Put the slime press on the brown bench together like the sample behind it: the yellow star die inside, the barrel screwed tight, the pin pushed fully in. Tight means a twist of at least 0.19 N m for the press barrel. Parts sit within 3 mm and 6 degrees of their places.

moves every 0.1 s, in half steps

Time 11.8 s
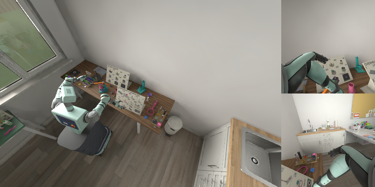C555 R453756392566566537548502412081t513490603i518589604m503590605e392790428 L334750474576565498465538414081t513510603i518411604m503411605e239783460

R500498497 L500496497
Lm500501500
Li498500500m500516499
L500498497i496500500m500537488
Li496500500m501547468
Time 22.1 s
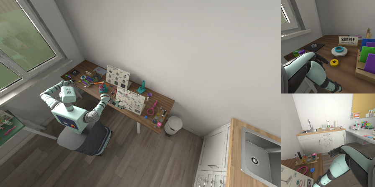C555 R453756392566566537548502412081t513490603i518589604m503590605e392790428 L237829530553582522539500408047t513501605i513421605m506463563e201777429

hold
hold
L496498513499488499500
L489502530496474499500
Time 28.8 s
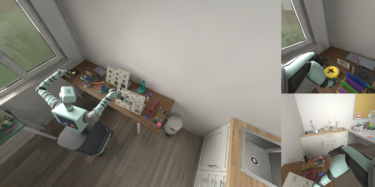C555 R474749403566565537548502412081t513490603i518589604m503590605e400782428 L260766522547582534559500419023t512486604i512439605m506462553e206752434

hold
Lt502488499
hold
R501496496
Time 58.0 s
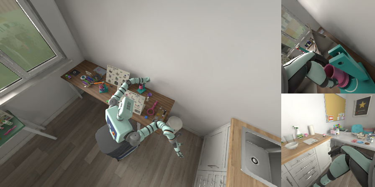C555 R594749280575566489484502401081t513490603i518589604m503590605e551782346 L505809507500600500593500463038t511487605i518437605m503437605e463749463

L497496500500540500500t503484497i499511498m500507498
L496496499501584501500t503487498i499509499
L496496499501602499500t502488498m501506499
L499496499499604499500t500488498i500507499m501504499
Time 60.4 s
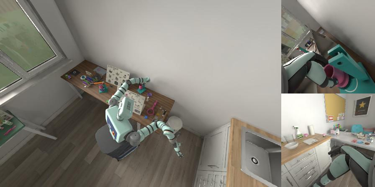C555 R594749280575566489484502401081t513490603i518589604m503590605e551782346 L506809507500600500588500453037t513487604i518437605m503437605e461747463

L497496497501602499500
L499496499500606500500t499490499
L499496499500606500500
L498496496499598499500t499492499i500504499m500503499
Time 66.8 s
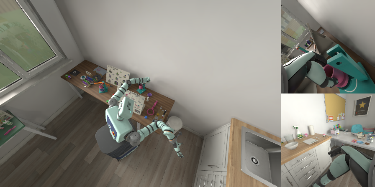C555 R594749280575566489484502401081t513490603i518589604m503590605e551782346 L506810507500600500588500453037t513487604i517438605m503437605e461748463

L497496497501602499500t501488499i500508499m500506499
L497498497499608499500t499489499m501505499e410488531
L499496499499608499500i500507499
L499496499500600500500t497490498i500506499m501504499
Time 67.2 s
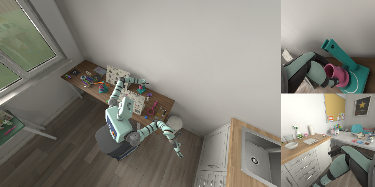C555 R594749280575566489484502401081t513490603i518589604m503590605e551782345 L506810507500600500528500404038t514488605i518438605m504438605e441743470

L498496496501562499500t497491498i500505499m500503499
Lt497492499i500504500
L497496497i499505499
Lt497491499
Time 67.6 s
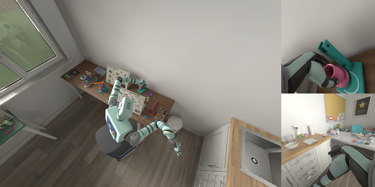C555 R594749280575566489484502401081t513490603i518589604m503590605e551782345 L506810507500600500502500400038t514488604i518437605m504437605e434743471

Lt498494499i500504499m500502499
Lt499498500i500501500m500501500
L496496499500490500500t500501500i500499500m500499500
L496496499500456500500t500501500i500499500m500499500
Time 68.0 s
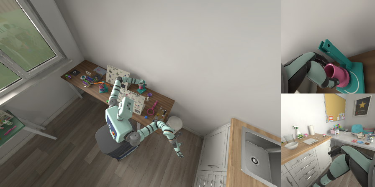C555 R594748280575565489484502401081t513490603i518589604m503590605e551782345 L505810507500600500510500400041t514490604i518436605m503437605e435743471

L497496500500422500500t500502500i500498500m500498500
L500498500500410500500t500502500i500497500m500497500
L501498499500406500500t499497500i500501500m500500501
L500496497500404500500t500492500i499504500m500503500
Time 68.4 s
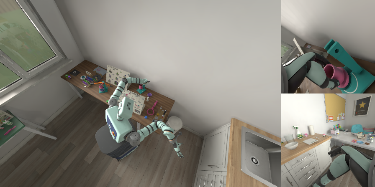C555 R594749280575566489484502401081t513490603i518589604m503590605e551782346 L505810507501600500571499430043t513491604i518435605m503435606e451745467

L498496496501412501500t500486499i499508499m500505499
L498496496501444501500t501482497i499511498m500506498
L497496497500486500500
L497496497500538500500m500507498
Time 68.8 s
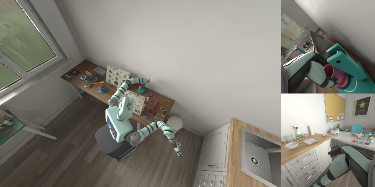C555 R594749280575566489484502401081t513490603i518589604m503590605e551782346 L506810507501600500588499453037t513487604i517437605m503436605e461748463

L497496497501578501500t501487498i500509498
L497496497500594500500t500489499i500508499m500506499
L497496497500598500500t499489499m500505499
L497496497500600500500t498490499i500507499m500504500
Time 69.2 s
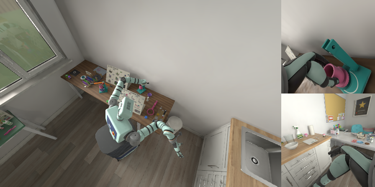C555 R594749280575566489484502401081t513490603i518589604m503590605e551782345 L506810507500600500536501407038t515488605i518438605m503437605e446743469

L497496497499592499500t498492499i500505499m500502499
L497496497499554499500t499497500i500502500m500501500
L497496497500510500500t500501500i500499500m500500499
L499496499500462500500t499502500m500499500
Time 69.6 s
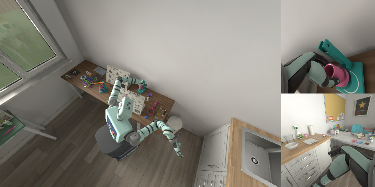C555 R594748280575565489484502401081t513490603i518589604m503590605e551782345 L506810507500600500509500400040t515489605i518436606m503437605e436743471

L497496500500424500500t499502500i500498500m500498500
L499496499500408500500t500502500i500498500m500497500
L499496499500404500500t499498500i500501500m501500500
L499496499501404501500t499491499i500506499m501503499
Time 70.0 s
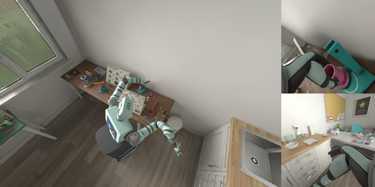C555 R594749280575566489484502401081t513490603i518589604m503590605e551782346 L505810507500600499571499430043t514491605i518436605m503435605e451744467

L498498496501412501500t499485498i500510498m500506499
L498498496500444500500t501481497i500511498m500506499
L497496497500486500500t502483497i499510498
L497496497501538501500i499511498m500507499
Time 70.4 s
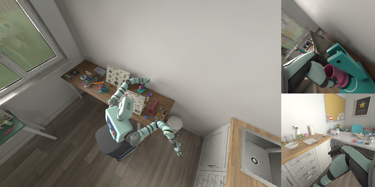C555 R594749280575566489484502401081t513490603i518589604m503590605e551782346 L506810507500600499588500453037t512487604i518438605m503437605e462748463

L499496499503578500500t502486498i499510498m500506499e440486527
L499496499501594499500t501487498i499509498
L499496499499598499500t500489499i499508499m501505499
L499498499499600499500t499490499i500507499m501504499
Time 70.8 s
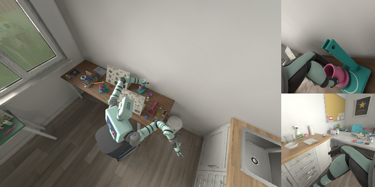C555 R594749280575566489484502401081t513490603i518589604m503590605e551782345 L506810507500600500535500406038t514488604i517438605m503437605e445744469

L497496497500592500500t499493499i500505499m500503499
L497496497500554500500t500497500i500502500m500501500
L497496497499508499500t499500500i499500500m499500500
L499496499499460499500t499501500i500499500m500499500
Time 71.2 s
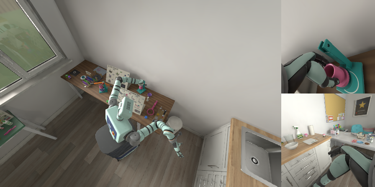C555 R594748280575565489484502401081t513490603i518589604m503590605e551782345 L506810507500600500509500400040t515489605i517437605m503437605e435743471

L499498499500422500500t499502500i500498500m500498500
L499498499500408500500t500502500i500498500m500497500
L499496499501404501500t499498500i500501500m500501500
L499496499501404501500t500491499i500505499m500504499
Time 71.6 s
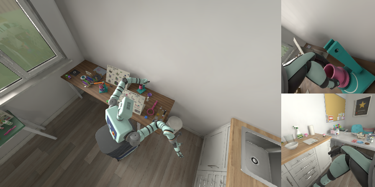C555 R594749280575566489484502401081t513490603i518589604m503590605e551782346 L505810507500600500571500430042t513491605i518436605m503436605e451745467

L500496497500412500500t500484498i500509499m501506499
L498496496500444500500t501481497i500511498m501506499
L498496496501484501500t502484497
L497496497501536501500t502485498m500507498
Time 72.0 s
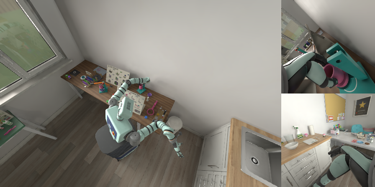C555 R594749280575566489484502401081t513490603i518589604m503590605e551782346 L506810507500600500588500453037t512487604i518438605m504436605e462749463

L497496497500580500500t502488498i499509498
L497496497500596500500t501489499i499507499m500506499
L499496499500598500500t500490499m500505499
L500496497499598499500t499491499i500506499m500504499
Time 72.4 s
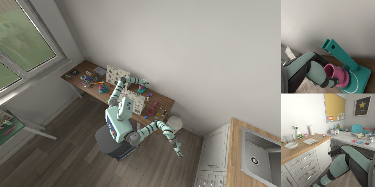C555 R594749280575566489484502401081t513490603i518589604m503590605e551782345 L506810507499600500535500406038t514488604i517438605m503437605e446743469

L498496496499592499500t499493499i500504499m500503499
L497496497501556499500t500498500i500502500m500501500
L497496497500510497500t500501500i499500500m500499500
L499496499499460499500t499501500i500499500
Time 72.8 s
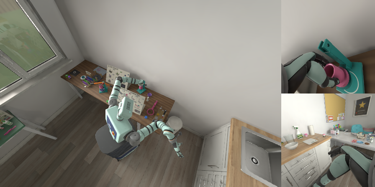C555 R594748280575565489484502401081t513490603i518589604m503590605e551782345 L506810507501600500509500400040t515489605i517436605m503436605e435743471

L499496499500422500500t499502500i500498500m500498500
L500496497500408500500t500502500i500498500m500497500
L499496499500406500500t499498500i500501500m500501500
L499496499501404501500t499491499i500505499m500504499
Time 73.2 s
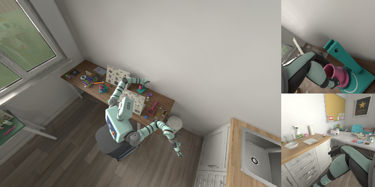C555 R594749280575566489484502401081t513490603i518589604m503590605e551782346 L506810507501600500571499430042t514490605i518436605m503435605e451744467

L497496497501410501500t499497500i500502500m500502500
L498496496500444500500t500497500i500501500
L498496496500486500500t501491499i500505499m501503499
L497498497501538501500t502485498i500510498m501506498
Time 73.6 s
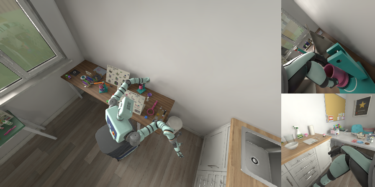C555 R594749280575566489484502401081t513490603i518589604m503590605e551782346 L506810507500600500588500452038t513487604i518437605m503436605e461748463

L499498499501578501500t502484497i499511498m500507498
L499496499500594500500e426484528
L497496497500598500500t500485498
L497496497500598500500t499487498
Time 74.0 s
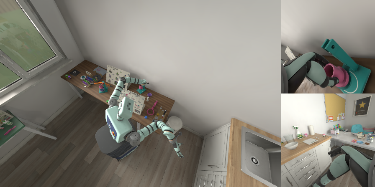C555 R594749280575566489484502401081t513490603i518589604m503590605e551782345 L506810507500600500535501406037t515487604i517437605m503437605e446744469

L497496497499590499500t499490499i500507499m501504499
L497496497499554499500t499497500i500502500m500501500
L497496497500510500500t500501500i500499500m500499500
L499496499500460500500i500499500m500499500
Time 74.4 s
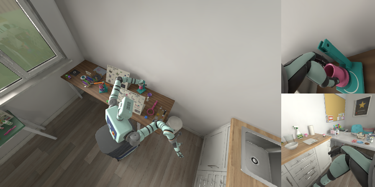C555 R594748280575565489484502401081t513490603i518589604m503590605e551782345 L506810507500600500509500400040t515488605i517436605m503436605e436743471

L499496499500422500500t499502500i500498500m500498500
L499496499500408500500t500502500i500498500m500497500
L500496500500404500500t498498500i500501500m501500500
L499498499500404500500t499492500i500505500m501503500
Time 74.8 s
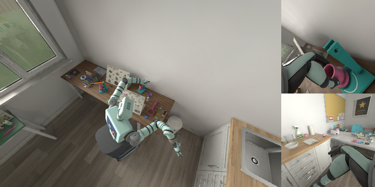C555 R594749280575566489484502401081t513490603i518589604m503590605e551782346 L506810507501600499571499430042t514490605i517435605m503434605e451745467

L497498497501410501500t499485498i500509499m500506499
L497496497501444501500t501482497i500511498m500506499
L498496496500486500500i500509498
L497496497500536500500i499510498m500507499
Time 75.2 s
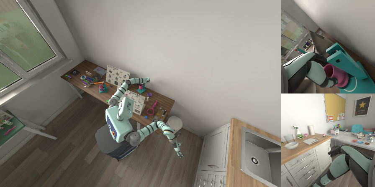C555 R594749280575566489484502401081t513490603i518589604m503590605e551782346 L506810507500600499588500453037t513486604i518437605m503436605e462748463

L497496497503578500500t502487498i499509498m500506499
L497496497501596499500t501488498i499508499
L499496499500598500500t499489499i500507499m501504499
L499496499500598500500t498490499i500506499
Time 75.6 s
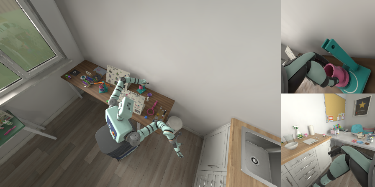C555 R594749280575566489484502401081t513490603i518589604m503590605e551782345 L506810507500600500536500407038t515487605i517437605m503437605e446743469

L499496499500592500500t498491499m501503499
L497496497499558499500t498491499i500505499
L497496497499520499500t498492499
hold
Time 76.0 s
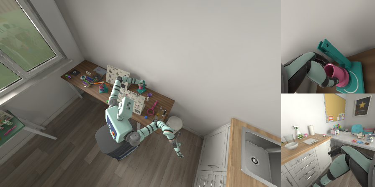C555 R594749280575566489484502401081t513490603i518589604m503590605e551782345 L506810507500600500501500400038t514487605i518437605m504436605e435742471

hold
L499496499500498500500t498494499i500504499m500502499
L499496499500490500500t499498500i500501500m500501500
L499496499500454500500t500501500i500499500m500499500
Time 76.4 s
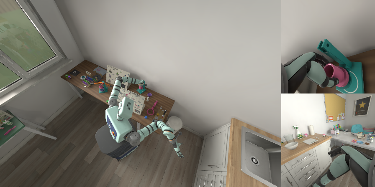C555 R594748280575565489484502401081t513490603i518589604m503590605e551782346 L506810507500600499510499400040t514488605i518436605m504436605e436743471

L497496500500416500500i500499500m500499500
L499496499501400501500t501501500i500498500m500498500
L500496497501396501500t500498500i500501500m499500500
L499496499501396501500t500489499i500506500m500503500
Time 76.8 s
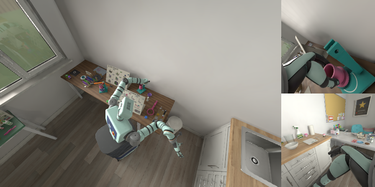C555 R594749280575566489484502401081t513490603i518589604m503590605e551782346 L506810507500600499576499435041t513489605i518435605m503435605e453745467

L499496499501404501500t500480497i499512498m500507499
L498496496501438501500t502473493i499516496m500509497
L498498496501484499500t503479495i499513497m500508498
L497498497501542499500t502485497i499510498m500506499e468490517
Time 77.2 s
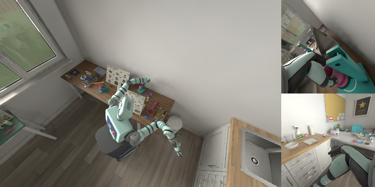C555 R594749280575566489484502401081t513490603i518589604m503590605e551782346 L506810507500600500592500461037t513485604i518437605m503436605e464750462

L497496497501586501500t502489498i500508498m500505499
L497496497500604500500t500491499i500506499m500503499
L497498497499606499500t499493499i500504499
L499498499499606499500t498494499
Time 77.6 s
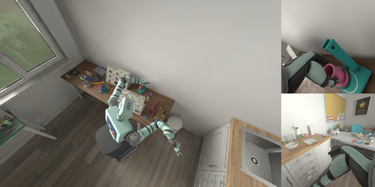C555 R594749280575566489484502401081t513490603i518589604m503590605e551782345 L506810507500600500538500408038t515487604i518437605m503436605e447743468

L497496497500600500500t498495500i500503500m501501500
L497496497500562500500t500498500i500501500m500501500
L497496497499510499500t501500500i500499500m500499500
L499498499499456499500t500501500i500499500
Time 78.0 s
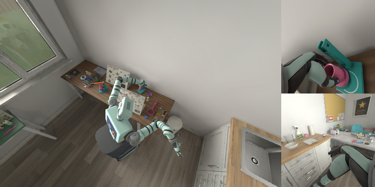C555 R594748280575565489484502401081t513490603i518589604m503590605e551782345 L506810507500600499510499401040t515488605i518436605m503435605e436743471

L499498501500416500500t499502500i500498500m500498500
L499496499501400501500t500502500i500498500m500497500
L499496499501396501500t498499500i500502500m500502500
L499496499500396500500t499492499i500505500
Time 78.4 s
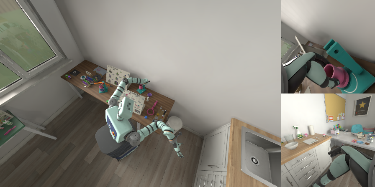C555 R594749280575566489484502401081t513490603i518589604m503590605e551782346 L506810507500600499576499435042t514490605i518435605m503435605e453745467

L497496497500404500500t499482497i499511498m501506499
L498496496501438501500t501474494i499515497m501508498
L498496496501478501500t502476495i499513497
Lt503481496i499512497m500507498
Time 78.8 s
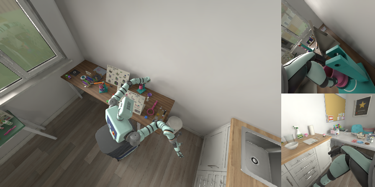C555 R594749280575566489484502401081t513490603i518589604m503590605e551782346 L506810507500600499595500467037t512486604i518437605m503436605e465750461

L496496496501500499500t503485497i499510498
Lt503483497i499511498
Lt502476494i499516496m500509498
Lt502475494
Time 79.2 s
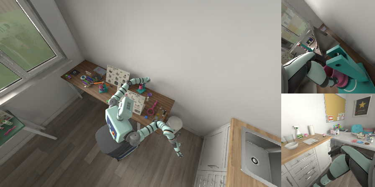C555 R594749280575566489484502401081t513490603i518589604m503590605e551782345 L506810507501600500595499467037t513486604i518437605m503436605e465750462

Lt502473492i499519495m501511497
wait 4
L498494496
hold
hold
L498498496500514500500
L498500496500534500500
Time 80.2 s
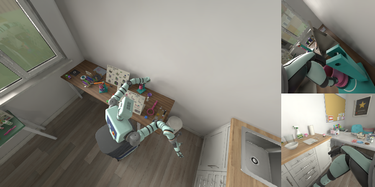C555 R594749280575566489484502401081t513490603i518589604m503590605e551782346 L506810507500600500593500463036t514485604i517437605m503436605e464749462

L497500497500556500500e460486520
L497498497500568500500
L498498496500546500500
hold
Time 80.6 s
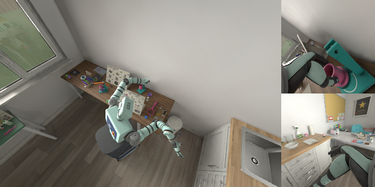C555 R594749280575566489484502401081t513490603i518589604m503590605e551782345 L506811507500600500571500430036t515485604i517437605m503436605e454745466

Lt499473493
hold
L497498497500506500500
L497498497500538500500
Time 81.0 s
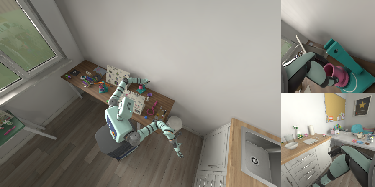C555 R594749280575566489484502401081t513490603i518589604m503590605e551782346 L506810507500600500569500428036t515486604i517437605m503437605e453745466

L497498497500564500500
L497498497500546500500
L497498497500518500500
Lt498473492i500519495
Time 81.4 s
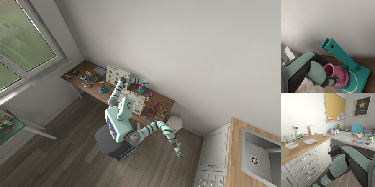C555 R594748280575565489484502401081t513490603i518589604m503590605e551782345 L506811507500600500543500410036t516486604i517437605m503437605e446743469

L499498499500500500500
hold
L497498497500506500500
L499498499500534500500
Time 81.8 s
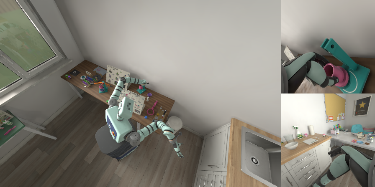C555 R594749280575566489484502401081t513490603i518589604m503590605e551782345 L506811507500600500542500409036t515485604i518437605m503437605e445743469

L499498499500556500500t497473492
L497498497500542500500
hold
L499498499500504500500
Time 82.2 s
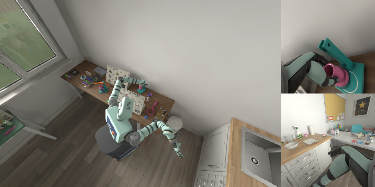C555 R594748280575565489484502401081t513490603i518589604m503590605e551782345 L506811507500600500516500401036t516486604i518437605m503437605e439743470

Lt494473492
L497498497500504500500
L497498497500518500500
L499498499501528499500
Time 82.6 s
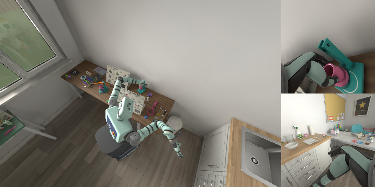C555 R594749280575566489484502401081t513490603i518589604m503590605e551782346 L506811507500600500511500401036t516486604i518437605m503437605e437743471

L497498497501522499500
hold
Lt492473492
hold
